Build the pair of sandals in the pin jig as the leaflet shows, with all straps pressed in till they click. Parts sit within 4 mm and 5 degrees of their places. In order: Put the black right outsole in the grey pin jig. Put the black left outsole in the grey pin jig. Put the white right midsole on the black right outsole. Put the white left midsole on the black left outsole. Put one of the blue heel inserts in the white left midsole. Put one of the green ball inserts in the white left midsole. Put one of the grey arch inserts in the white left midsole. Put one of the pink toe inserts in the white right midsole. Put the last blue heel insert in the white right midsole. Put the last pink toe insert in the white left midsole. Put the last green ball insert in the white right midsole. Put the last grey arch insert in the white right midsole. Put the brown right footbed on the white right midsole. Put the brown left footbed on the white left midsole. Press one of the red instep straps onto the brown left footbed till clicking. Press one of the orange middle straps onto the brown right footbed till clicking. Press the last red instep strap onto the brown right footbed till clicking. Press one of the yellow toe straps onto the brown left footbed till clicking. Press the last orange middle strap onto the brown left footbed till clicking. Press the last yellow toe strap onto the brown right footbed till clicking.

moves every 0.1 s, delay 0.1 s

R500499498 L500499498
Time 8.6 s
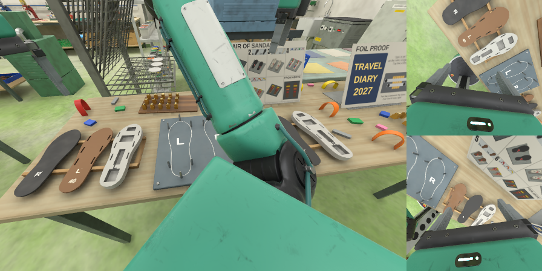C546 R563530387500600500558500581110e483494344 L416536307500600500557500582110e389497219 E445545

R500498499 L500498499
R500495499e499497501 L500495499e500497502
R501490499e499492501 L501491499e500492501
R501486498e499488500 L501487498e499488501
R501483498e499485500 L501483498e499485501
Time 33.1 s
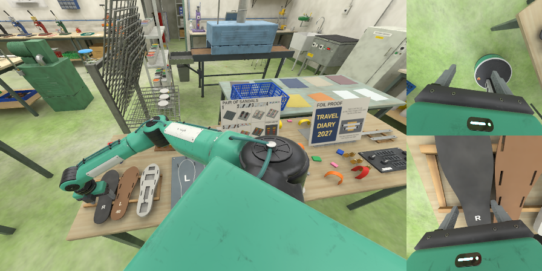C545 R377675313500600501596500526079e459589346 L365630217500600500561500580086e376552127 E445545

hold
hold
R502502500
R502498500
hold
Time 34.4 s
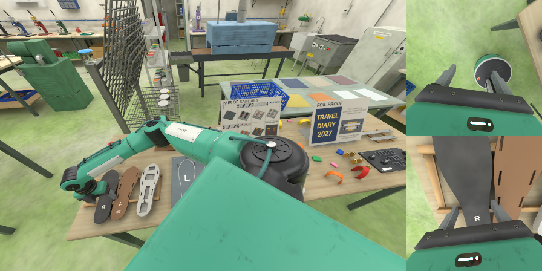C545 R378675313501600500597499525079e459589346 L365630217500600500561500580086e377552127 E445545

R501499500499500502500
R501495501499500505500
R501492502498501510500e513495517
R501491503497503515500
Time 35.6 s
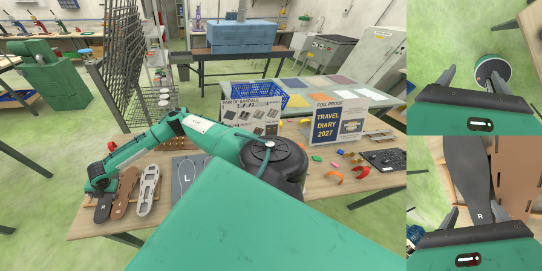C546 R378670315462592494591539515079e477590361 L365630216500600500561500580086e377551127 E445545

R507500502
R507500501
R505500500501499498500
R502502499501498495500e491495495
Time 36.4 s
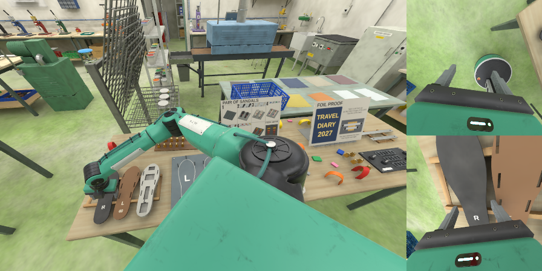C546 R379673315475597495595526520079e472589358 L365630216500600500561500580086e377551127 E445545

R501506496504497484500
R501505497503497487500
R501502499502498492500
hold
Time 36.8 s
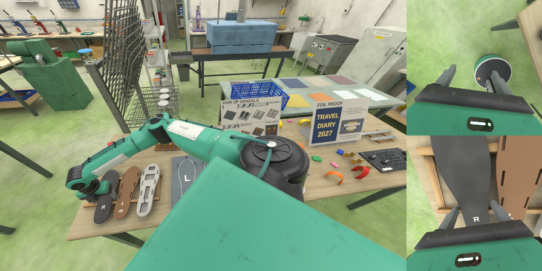C545 R379676313498600499597503525079e461589348 L365630216500600500561500580086e377551127 E445545

hold
hold
R502499500500500500482
hold
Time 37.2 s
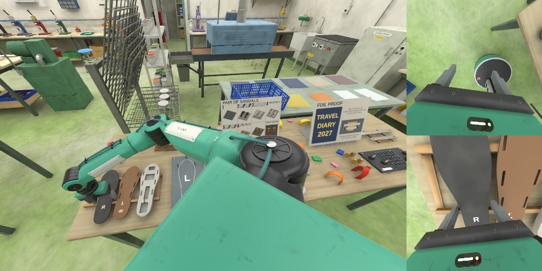C546 R379676313500600500597500526079e460589347 L365630216500600500561500580086e377551127 E445545

hold
hold
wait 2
R501489501
R504477501500499500500e501486507
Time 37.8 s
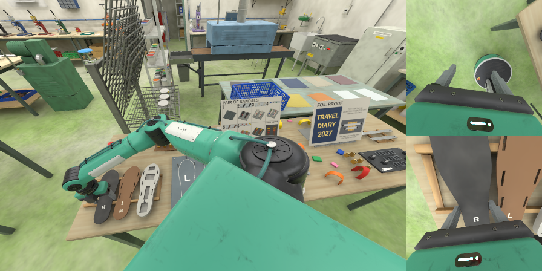C545 R379676313500600500597500526070e460589347 L365630216500600500561500580086e377551127 E445545

R514463502500496501500e507477518
R528456503500491501500e518474528
R541455506500487500500e527474534
R549460507500484499500e531476533
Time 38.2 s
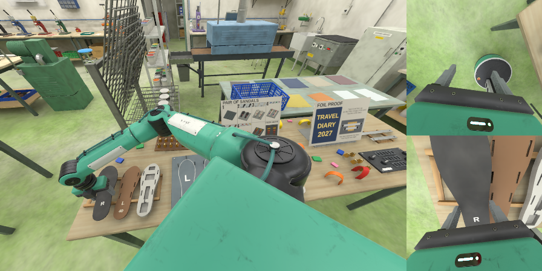C545 R384663314499600500595500532070e465580355 L366630216500600500561500580086e377551127 E445545

R550467507500483499500e534478531
R548472507500484500500e534482527
R541484505500487500500e530489521
R533495504499489499500e521496513
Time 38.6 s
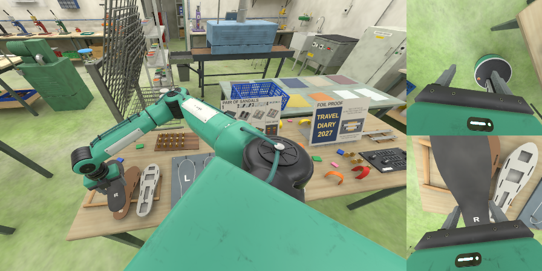C546 R404649317499600501585500553070e479571368 L365630216500600500561500580086e377551127 E445545

R520506503500493499500
R510510502500497500500
R504507500
hold
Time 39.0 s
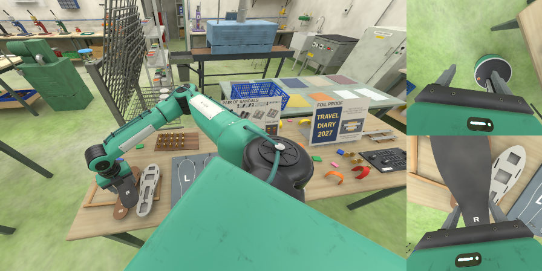C546 R412650318500600500579500562070e485570372 L365630216500600500561500580086e377551127 E445545

hold
hold
R501499500 B500501494
B500501484
B500502472
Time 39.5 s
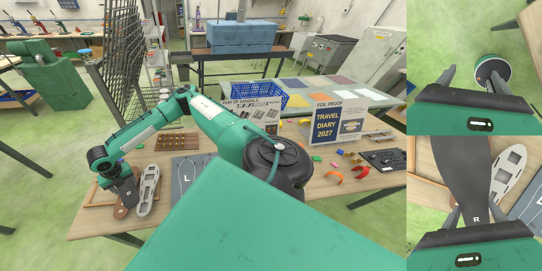C545 R413650318500600500579500562070e485571372 L365630216500600500561500580086e377552127 E445545

B500503462
B500505452
B500505443
B500506435
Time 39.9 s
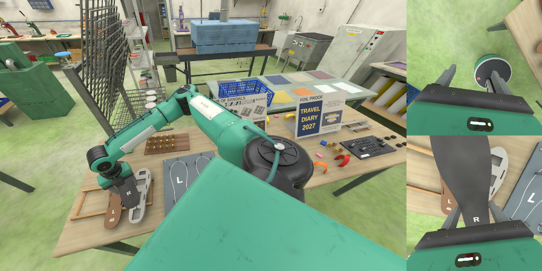C546 R413651318500600500579500562070e485571372 L365630216500600500561500580086e377551127 E445545

B501506428
B501507423
B501507419
B500507418
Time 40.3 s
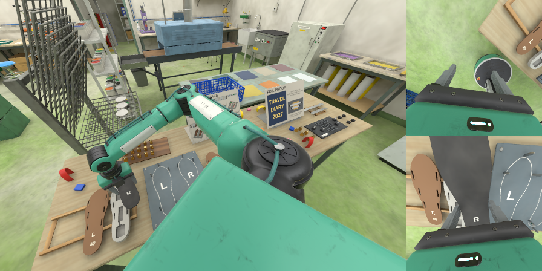C545 R413651318500600500579500562070e485571372 L365630216500600500561500580086e377551127 E445545

B500507420
B500507421
B501507424
B501506430
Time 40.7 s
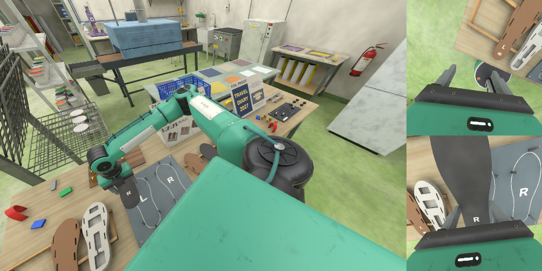C546 R413651318500600500579500562070e485571372 L365630216500600500561500580086e377551127 E445545

B500505438
B500504445
B500504455
B500503465
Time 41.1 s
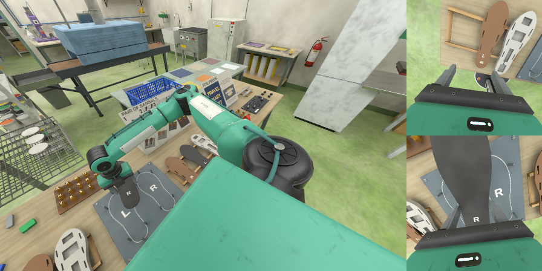C546 R413651318500600500579500562070e485571372 L365630216500600500561500580086e377551127 E445545

B500502477
B500501489
hold
hold
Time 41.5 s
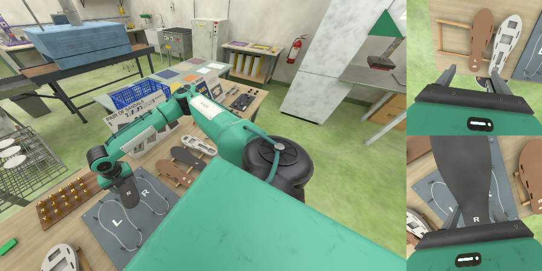C546 R413651318500600500579500562070e485571372 L365630216500600500561500580086e377551127 E445545

hold
hold
hold
E511502
E535508
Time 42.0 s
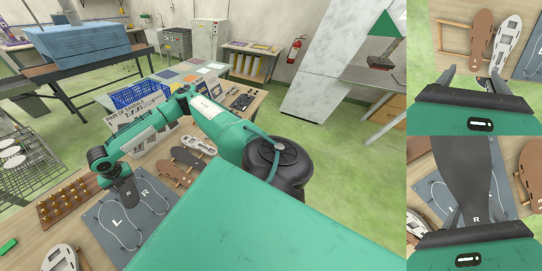C546 R413651318500600500579500562070e485571372 L365630216500600500561500580086e377551127 E445545

E569515
E602522
E627527
E638529
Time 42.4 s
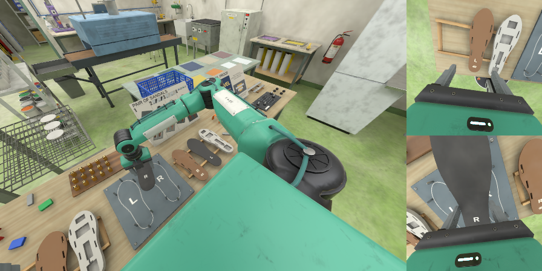C548 R434650335500600500590500543070e517570372 L365629247500600500577500564086e357551157 E458548

E634528
E615525
E584518
hold
